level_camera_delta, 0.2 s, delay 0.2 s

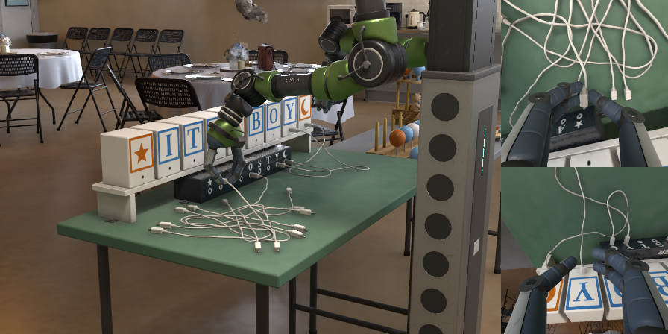R 231 336 2168, -22 97 13, -53 -1 -85, 22, tips 0 -20 146, 12 19 146, -12 19 147. L -67 444 1701, -1 100 8, -89 3 -46, 6, tips 0 12 144, 12 -10 146, -12 -12 146. Base. Camera 1328, 0 24 97, 100 1 0

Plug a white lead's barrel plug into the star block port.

R500500500500500500499t500500500i500500500 L418478426498468501494t500486494i500511495m500512495 B500500500
